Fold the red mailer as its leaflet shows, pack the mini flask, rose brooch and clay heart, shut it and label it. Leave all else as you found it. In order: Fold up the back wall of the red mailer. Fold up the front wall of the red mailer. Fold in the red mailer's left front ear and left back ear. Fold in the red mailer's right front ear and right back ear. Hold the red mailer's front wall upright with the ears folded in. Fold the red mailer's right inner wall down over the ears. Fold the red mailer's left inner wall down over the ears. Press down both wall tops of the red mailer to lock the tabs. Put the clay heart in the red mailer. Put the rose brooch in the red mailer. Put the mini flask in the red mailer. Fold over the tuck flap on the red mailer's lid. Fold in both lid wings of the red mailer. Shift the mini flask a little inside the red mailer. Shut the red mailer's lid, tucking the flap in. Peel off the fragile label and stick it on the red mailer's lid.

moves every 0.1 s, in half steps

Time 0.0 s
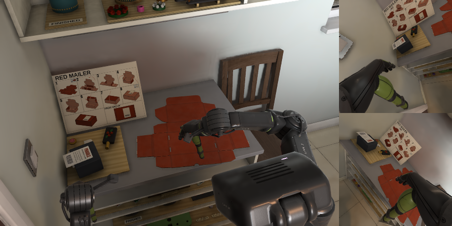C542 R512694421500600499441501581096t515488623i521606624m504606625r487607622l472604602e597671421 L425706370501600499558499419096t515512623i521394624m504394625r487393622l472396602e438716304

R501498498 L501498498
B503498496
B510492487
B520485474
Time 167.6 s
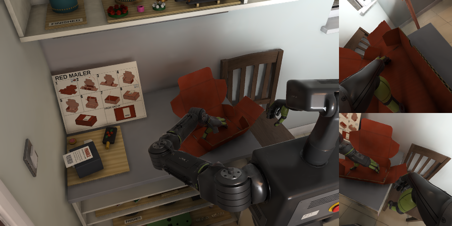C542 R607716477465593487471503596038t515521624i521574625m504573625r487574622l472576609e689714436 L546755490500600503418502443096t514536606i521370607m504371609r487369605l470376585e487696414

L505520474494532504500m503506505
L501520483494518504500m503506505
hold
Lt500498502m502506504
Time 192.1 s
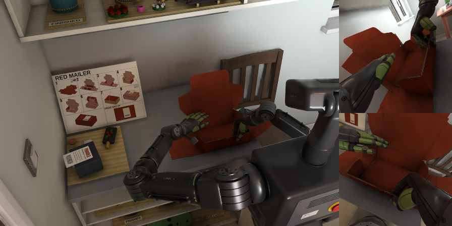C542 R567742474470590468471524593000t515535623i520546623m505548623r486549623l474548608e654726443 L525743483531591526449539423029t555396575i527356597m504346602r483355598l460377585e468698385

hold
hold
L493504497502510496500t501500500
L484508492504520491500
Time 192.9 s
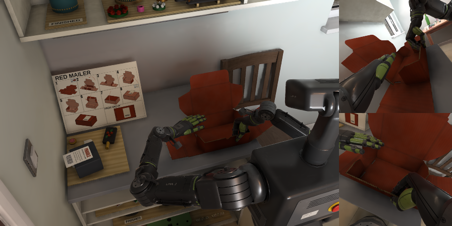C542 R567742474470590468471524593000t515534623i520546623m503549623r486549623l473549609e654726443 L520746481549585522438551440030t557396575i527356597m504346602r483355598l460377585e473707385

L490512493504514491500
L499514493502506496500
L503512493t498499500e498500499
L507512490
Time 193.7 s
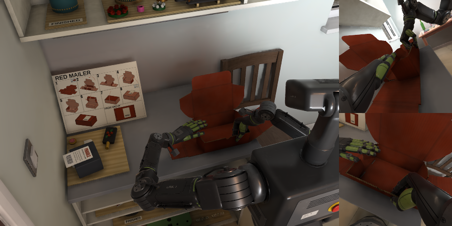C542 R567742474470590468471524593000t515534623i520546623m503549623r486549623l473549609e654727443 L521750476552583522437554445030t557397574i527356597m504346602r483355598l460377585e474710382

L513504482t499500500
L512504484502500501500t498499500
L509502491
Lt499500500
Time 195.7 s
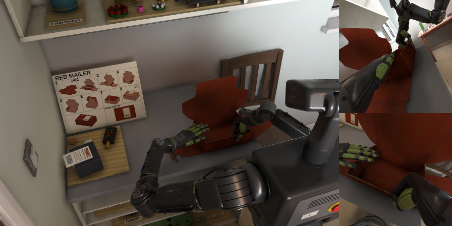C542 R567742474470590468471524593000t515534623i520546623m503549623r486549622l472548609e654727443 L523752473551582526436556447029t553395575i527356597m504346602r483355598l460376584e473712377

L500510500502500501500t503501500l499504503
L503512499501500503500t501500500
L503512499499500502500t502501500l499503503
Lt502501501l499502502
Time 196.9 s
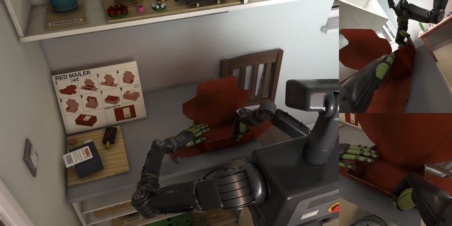C542 R567742474470590467471524593000t515534623i520546623m503549624r486549622l472548609e654726443 L524753473551581528436558449029t554395574i527356597m504346602r483355598l460378586e474713377

R503500499i499486492m502492495l500499500
Lt504503503l500503504
Ll500502503
Rm498494497 Ll500502502
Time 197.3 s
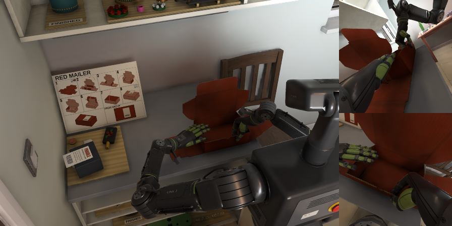C542 R568742474471590467471524593000t515534623i521546623m507548623r486550623l473548609e654726443 L524752473551581529436558449029t555396575i527356597m504346602r483355598l460378586e474713377

Lt505504503l500503503
Lt505503502l499503503
L505514498
Ri498487493m502492496 Ll497501500
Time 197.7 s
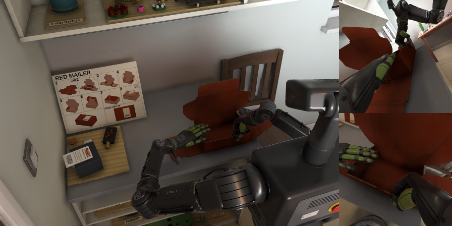C542 R568742474471590467471524593000t515534623i521546623m503549624r486550623l472548609e654726443 L524752473551581529436558450030t556396575i527356597m504346602r483355598l462378587e474713377

Rt502518494i499493496m501496498r501497499 Lt505504502l497501500
Rt500502500i500499500m500499500r500499500 L503514497t505503501l497501499
R500500500t500498500i500502500m499502500r500502500l499502500 Lt505503501l496501499
Rt500497499i500504500m499505500r500503499l499504501 Lt504502501l496501499
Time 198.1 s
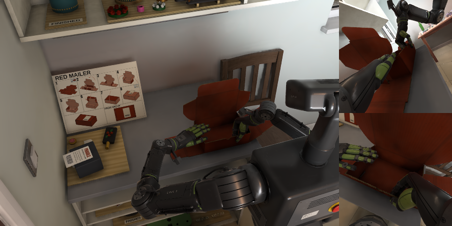C542 R568742474471590467472525593002t515531624i521547623m504549624r486551623l472548609e654726443 L524752473551581529436558450030t557397574i527356597m504346602r483355598l461378587e474713377

Rt500493500i501511501m499510500r499512499l499509501 Ll496501498
Rt500483500i500519501m499521501r499524499l499525501
Rt500485501i500519502r500521500l500523500 Ll497501498
Rt500494500i499516501m501514501r502512500l501513499 Lt501503503l499502500
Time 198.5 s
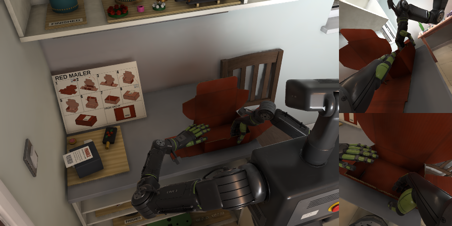C542 R568742474471590467472525593036t515517624i521567625m503569624r486573622l471572610e654726443 L524753473551581528436558449029t558396573i527356597m504346602r483355598l458378584e474713377

Rt500502501m501506501r502503500l502506498 Lt501503504l500501500
Rl501503499 Lt501503504l501500500
Lt503504504l501500500
Rt500501500 Lt501503504l502500501
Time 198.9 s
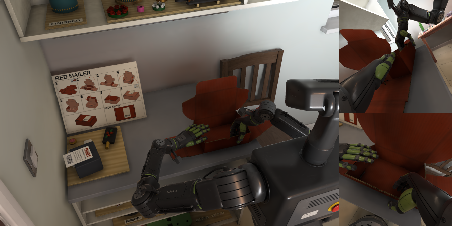C542 R568742474471590467472525593038t515520625i521573625m504573625r487574622l473575609e654726443 L524753473551581528436557449029t556396573i527356597m504346602r483355598l458379584e474713377

Ll502500501
Lt500502505
R504486500 Ll501500501
R511460501
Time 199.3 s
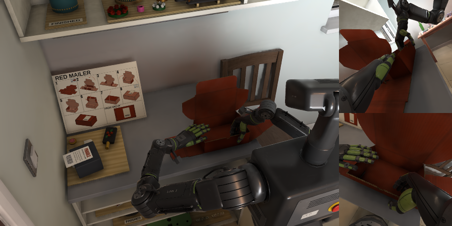C542 R568740474471590467472525593038t515520624i521573625m504573625r487574622l473575609e654726444 L524753473551581527436557449029t554395575i527356597m504346602r483355598l460378584e474713377

R516438503 Lt503504504l501500502
R520428505 Lt504504504
R531432510506494505500 Lt505504503
R549446518517484510500
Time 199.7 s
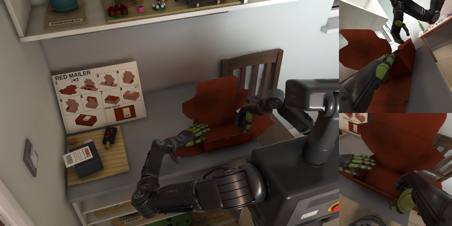C542 R574725477469590470468520593038t515520624i521573625m504573625r487574622l473575609e655721448 L524753473551581528436558449029t554396575i527356597m504346602r483355598l461376584e474713377

R563460527526478516500
R568476529529474518500 Lt505504502l499502503
R570484530531472519500
R570484530533472520500 Lt505503502l499502502
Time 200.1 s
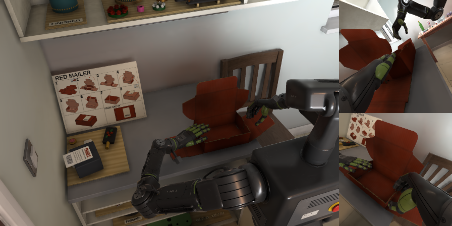C542 R588720484461591484449494586038t515520624i521573625m504573625r487574622l473575609e674720442 L524752473551581528436558449030t556397575i527356597m504346602r483355598l461376584e474713377

R570484530533472520500 Lt507504502
R567486531531470519500 Ll499502503
R567490531530470521500 Lt502502502
R563496531532472521500 Lt502502502
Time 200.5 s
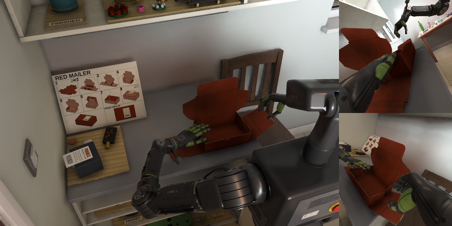C542 R603717491450586496435465568038t515520624i521573625m504573625r487574622l473575609e690717431 L524752473551581528436558449030t559397574i527356597m504346602r483355598l461377586e474713377

R561506530533472520500 Ll498501501
R555514528531472519500 Lt500502503
R554520527533472520500 Lt499502504l499501501
R552526526533470520500 Lt499502504l499501501
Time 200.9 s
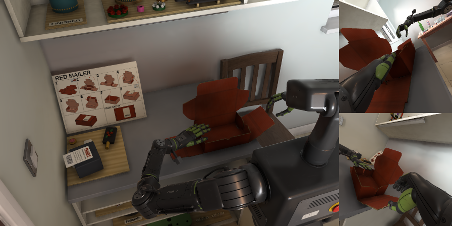C542 R616721498437577505431441543038t515520624i521573625m504573625r487574622l473575609e692720423 L524752473551581528436558449030t557397574i527356597m504346602r483355598l460377585e474713377

R552528526534470518500 Ll499502501
R549528527534472518500 Lt500502503l499502501
R538538522529474518500 Lt500502503
R518556513523480513500 Ll499502500
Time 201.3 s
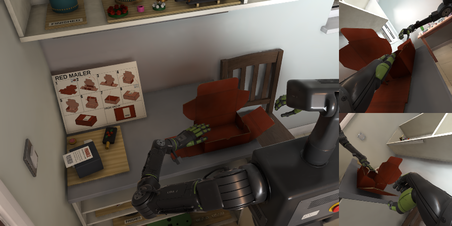C542 R625727503426567508435426516038t515520624i521573625m504573625r487574622l473575609e684725426 L524752473551581529436558450030t555396575i527356597m504346602r483355598l460377586e474713377

R497566505515488507500 Ll499501499
R483564499 Lt500502503l499500498
R480548495 Ll499499497
R489524495 Ll499499496
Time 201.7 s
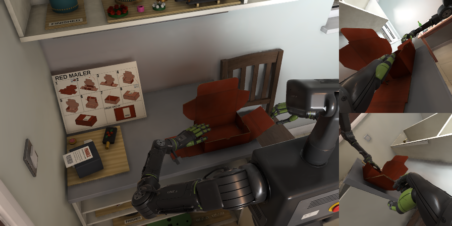C542 R622741503424564508436423508038t515520624i521573625m504573625r487574622l473575609e678729427 L524752473551581529436558450029t554396575i527356597m504346602r483355598l460377585e474713377

R498504499 Lt500501502l499498496
Ll499498495
Ll500500499
Lt504503502l500501501
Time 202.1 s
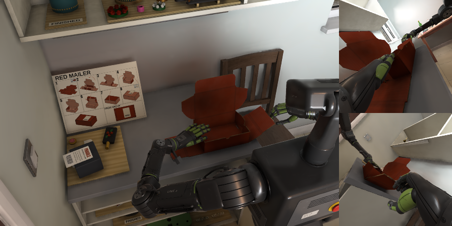C542 R622741503424564508436423508038t515520624i521573625m504573625r487574622l473575609e678729427 L524753473551581528436557449028t552395574i527356597m504346602r483355598l459375581e474713377

Lt505504502
Ll500501502
L501510494499500502500t506504502l501501503
L502510490497500501500t508504502
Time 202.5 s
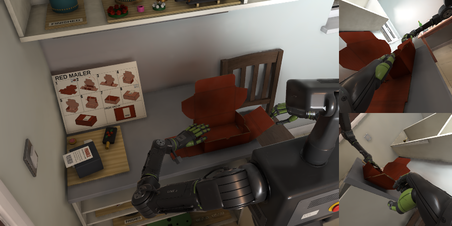C542 R622741503424564508436423508038t515520624i521573625m504573625r487574622l473575609e678729427 L524753473551581527436557448029t553396574i527356597m504346602r483355598l460375582e474713377

L503512488495500502500t509505502
L503512488495500502500t506504503l500503504
L502514490l500504505
Lt494500504l500504505
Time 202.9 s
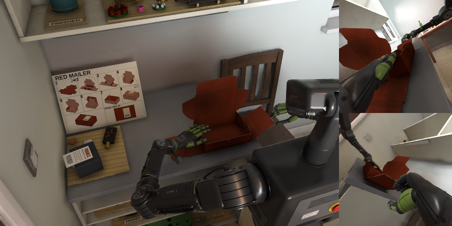C542 R622741503424564508436423508038t515520624i521573625m504573625r487574622l473575609e678729427 L524752471552582526437557447031t559397573i527356597m504346602r483355598l461376584e473712376

Lt493500504l499504505
Lt493500504
Lt500502504
Lt501502504l500502502
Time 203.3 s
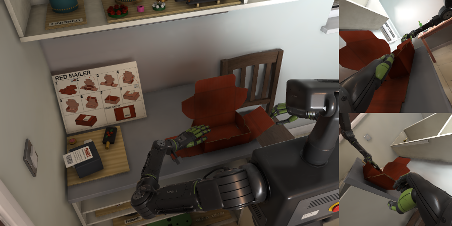C542 R622741503424564508436423508038t515520624i521573625m504573625r487574622l473575609e678729427 L524753471552582525437556447028t551395574i527356597m504346602r483355598l460379588e473712376

Lt500502504
Ll500501501
Ll500501501
hold
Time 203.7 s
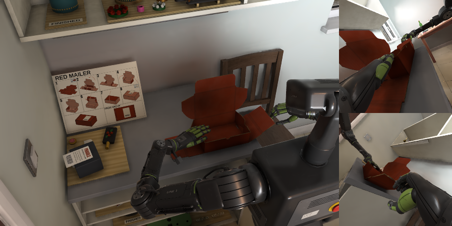C542 R622741503424564508436423508038t515520624i521573625m504573625r487574622l473575609e678729427 L524753471552582525437556446028t549394574i527356597m504346602r483355598l460380589e473712376

L502510496499500502500l500501500
R490502498 Ll500500499
R472506494502496501500 Ll500499498
R459506490502494501500 L499510497l500496496
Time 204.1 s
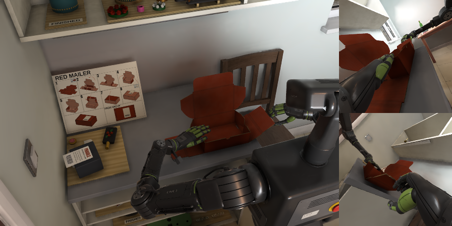C542 R618742502423564507436423506038t515520624i521573625m504573625r487574622l473575609e677730427 L524753471552582525437556446028t549394575i527356597m504346602r483355598l460380588e473712376

R457502489501494498500 Ll500497497
R459490490501494498500
R462476491500494500500 L502510496
R467468491500494500500
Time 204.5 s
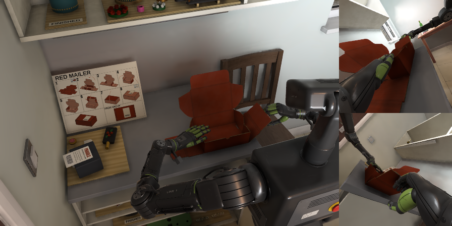C542 R609739500424565504436424503038t515520624i521573625m504573625r487574622l473575609e673731428 L524753471552582525437556446028t549394575i527356597m504346602r483355598l460377585e473712376

R468466492500492500500 Lt502502503
R467466491501492498500
R463468490500492496500
R461470489501492494500 Lt501502503
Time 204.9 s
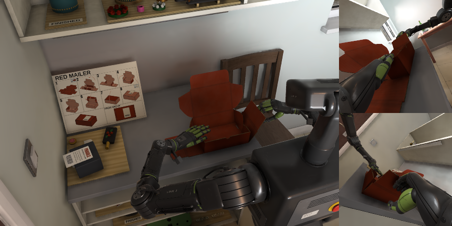C542 R603733499425566500434425500038t515520624i521573625m504573625r487574622l473575609e671730431 L524753471552582525437556446027t549394575i527356597m504346602r483355598l460377585e473712376

R459474488502492492500 Lt502503502
R459476490501492489500 Lt503503502
R459482490501490487500e492484527
R468486492501492489500m501501500 Lt503502503
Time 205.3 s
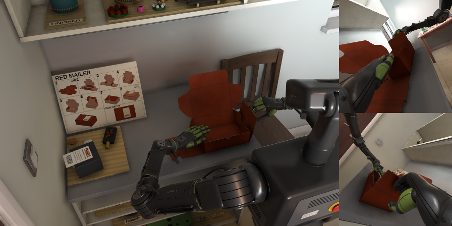C542 R593728496431573494428431493037t515520624i521573625m504573625r487574622l473575609e669727436 L524753471552582525437556446028t549395574i527356597m504346602r483355598l460377585e473712376

R486492496500496496500 Lt501502503
Lt500501503
hold
hold
Lt502503502
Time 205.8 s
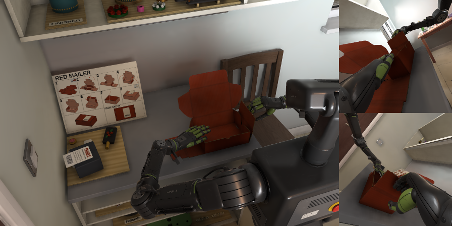C542 R592728496432573494427432493038t515520624i521573625m505573625r487574622l473575609e669726438 L524753471552582525437556446027t549394575i527356597m504346602r483355598l460377585e473712376

R516504503500502504500 Lt503503502
R544512509499506511500
R570516515499512513500m499500500 Lt502502503
R586512515499514511500
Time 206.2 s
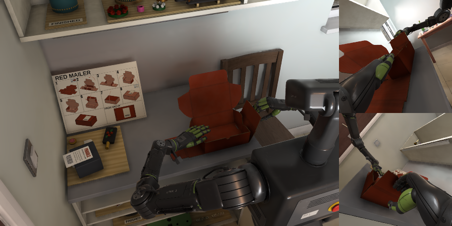C542 R600730498427569497431427497038t515520624i521573625m504574625r487574622l473575609e672728434 L524753471552582525437556446028t550395574i527356597m504346602r483355598l460377585e473712376

R585504511498518504500 Lt500501503
R574492506493522497500 Lt499501503
R546478497484526491500
R504462486476530485500 Lt501502503
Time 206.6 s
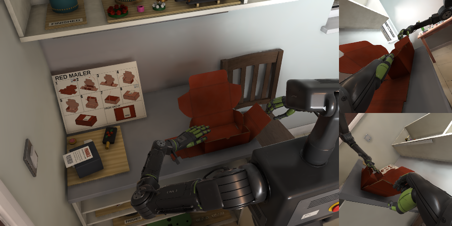C542 R616729500428570505431429513038t515520624i521573625m504574625r487574622l473575609e681727427 L524753471552582525437556446027t549394574i527356597m504346602r483355598l460377585e473712376

R477452478471532482500 Lt503503503
R468450474469534481500e554464488
R464456473466534482500 Lt504503502
R460464473468532483500 Lt502503503
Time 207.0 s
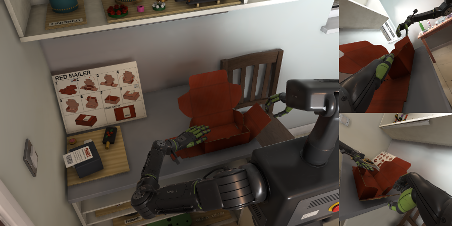C542 R611719495441580503429446545038t515520624i521573625m504574625r487574622l473575609e692720424 L524753471552582525437556446028t550394574i527356597m504346602r483355598l460377585e473713376

R452474471468534483500 Lt502502503
R443490467466534482500 Lt501502503
R438502467466532482500 Lt500502503
R435510470466532482500 Lt502503503
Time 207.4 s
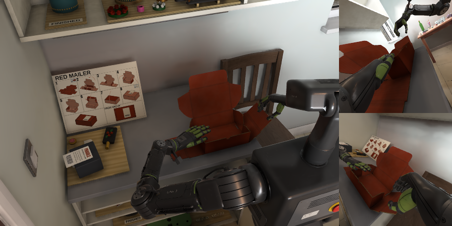C542 R599717488453588495438470572038t515520624i521573625m504574625r487574622l473575609e692714432 L524753471552582525437556446028t551395574i527356597m504346602r483355598l460377585e473712376

R432512471465532481500 Lt501502503
R432512471465532480500 Lt500502503
R431512468467532480500 Lt499501503
R433514469467532480500
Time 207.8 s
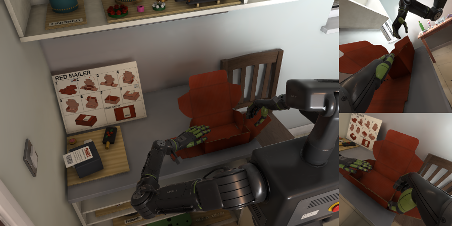C542 R584720481463591481455500589038t515520624i521573625m504574625r487574622l473575609e674717445 L524753471552582525437556446028t551395574i527356597m504346602r483355598l460377585e473712376

R436520471471528482500
R445530475476522485500 Lt500502503
R461540480483516490500 Lt501503503
R478542490
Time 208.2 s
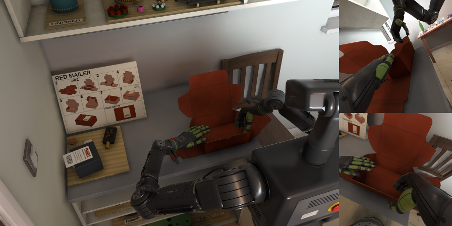C542 R572727475470591470472522594038t515520624i521573625m504574625r487574622l473575609e657719450 L524753471552582525437556446028t551395574i527356597m504346602r483355598l460377585e473712376

R489542495 Lt502503503
R491542496 Lt501502503
R491542496
R491540496
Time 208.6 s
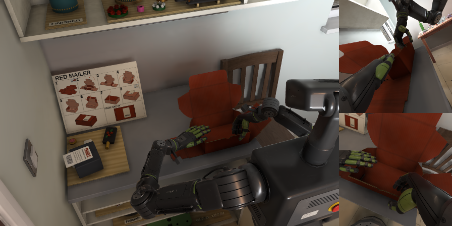C542 R569737474470590470473522594038t515520624i521573625m504574625r487574622l473575609e656723446 L524753471552582525437556446028t551395574i527356597m504346602r483355598l460377585e473712376

R495530497 Lt500501503
R499514497
hold
R503498499500500500500 Lt500502503
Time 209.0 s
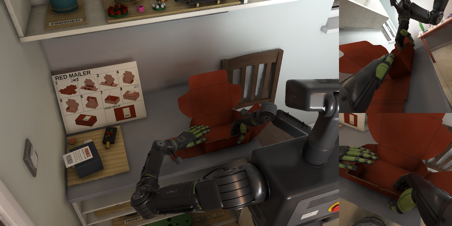C542 R568741474470590470472522594038t515520624i521573625m504574625r487574622l473575609e657725445 L524753471552582525437556446028t551395574i527356597m504346602r483355598l460377585e473712376

hold
Rl499501500 Lt501503503
Lt501502503
Lt501503503
R504498502 Lt501502503
hold
Lt500502503
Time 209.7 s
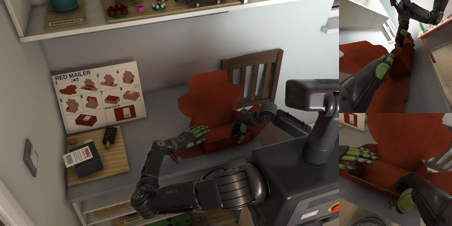C542 R568741474470590470472522594038t515520624i521573625m504574625r487574622l473576609e657725445 L524753471552582525437556446028t551395574i527356597m504346602r483355598l460377585e473712376

R503498499
Rt500505500i500496500m500495500r500495500l499495500
Lt500502503
Rt500505500m500495500r500494500l500495500
Rt500505500i500496500m500495500r500494500l500495500
